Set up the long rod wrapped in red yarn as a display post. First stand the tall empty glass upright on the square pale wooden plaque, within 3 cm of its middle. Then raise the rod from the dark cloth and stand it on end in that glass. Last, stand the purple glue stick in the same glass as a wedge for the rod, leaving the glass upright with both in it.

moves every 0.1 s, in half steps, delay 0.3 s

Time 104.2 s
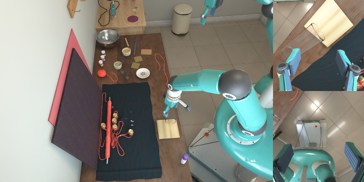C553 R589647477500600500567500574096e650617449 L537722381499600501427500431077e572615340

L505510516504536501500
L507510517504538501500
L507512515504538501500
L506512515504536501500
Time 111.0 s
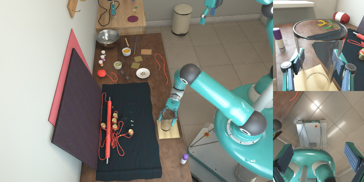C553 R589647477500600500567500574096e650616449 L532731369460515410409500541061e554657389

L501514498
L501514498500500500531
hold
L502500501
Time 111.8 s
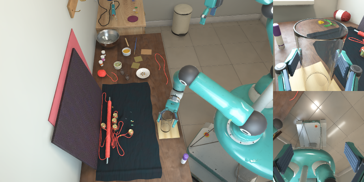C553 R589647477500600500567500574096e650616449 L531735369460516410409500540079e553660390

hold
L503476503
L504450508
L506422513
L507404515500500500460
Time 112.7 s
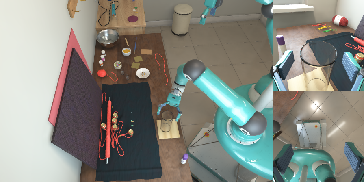C553 R589647477500600500567500574096e650617449 L532720371460516410409500541092e558648388

L428490465536494500462
L428496465536496500500
L429500465538496500500
L429502465538496500500
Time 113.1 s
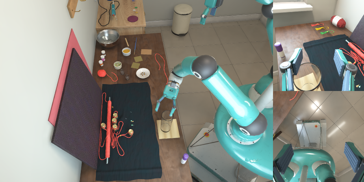C553 R590647477500600500567500574096e650617449 L525706369463531413408494538056e561633375

L428506465539496498500
L428510465539496498500
L429514465539496498500
L429516467538496500500
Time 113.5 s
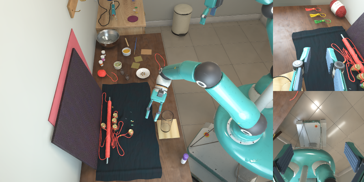C553 R589647477500600500567500574096e650617449 L509706361466555423406485531032e559628360

L429520467538496500500
L429524467539496498500
L429528467539494498500
L429532467538494500500
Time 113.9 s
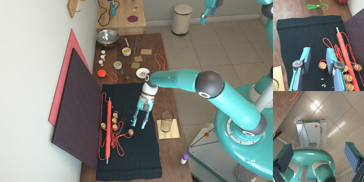C553 R589647477500600500567500574096e650616449 L493709354470575441405478522032e557627349

L429536467538496500500
L429538467538496500500
L429542467538496500500
L429550467536496500500
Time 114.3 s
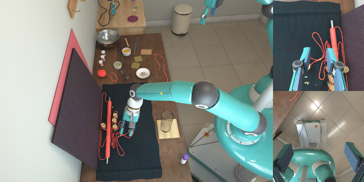C553 R589647477500600500567500574096e650616449 L477716347473589464404475511032e552633341

L437564474530496500500
L449574483523498500500
L469566492
L484548497504500499500
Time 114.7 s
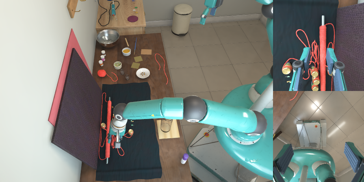C553 R589647477500600500567500574096e650616449 L461725339474596489404474500032e543646335

L495524502
hold
hold
hold
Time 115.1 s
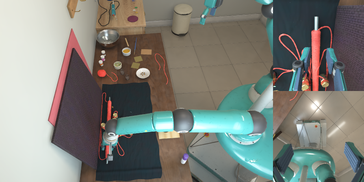C553 R589647477500600500567500574096e650616449 L452739337474597499403474496032e537663334

hold
hold
L501514498501498498500
L499530497501498496500
L497540497500498494500
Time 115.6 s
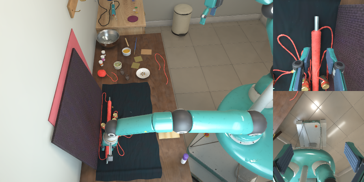C553 R589647477500600500567500574096e650617449 L452740337474597499403474496032e536664334

L495540496
L496534499
L496524499
L496512499
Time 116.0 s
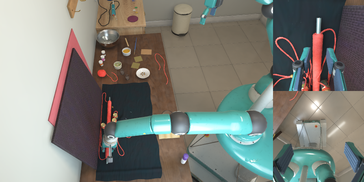C553 R589647477500600500567500574096e650617449 L452746337477597499403477495032e535670335

hold
hold
L503496499500500500478
hold
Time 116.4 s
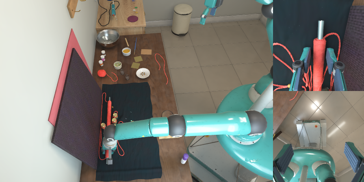C553 R589647477500600500567500574096e650617449 L451752336478597499403478495032e534677336

hold
L500498500
hold
hold
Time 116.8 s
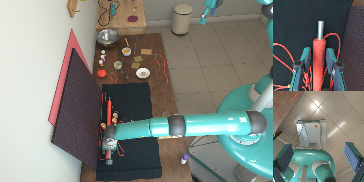C553 R589647477500600500567500574096e650617449 L451752336478597499403478495028e534677336

hold
hold
L503478499
L504454499
